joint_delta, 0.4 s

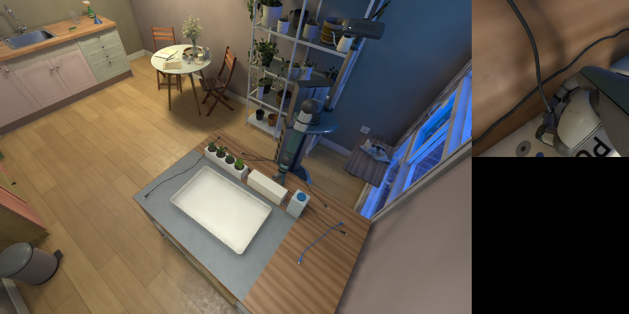R joints 36 50 109 -3 -103, 476 -349 852, 3 -75 -67, 54 57 -62, 1, tips 18 34 106, 20 56 108, 7 44 64. Torso joints 707. Base. Camera 1271 -690 2159, -63 6 -77, 8 100 2

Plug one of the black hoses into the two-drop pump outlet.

R502510474513498499t502517491i502483489 B500500500
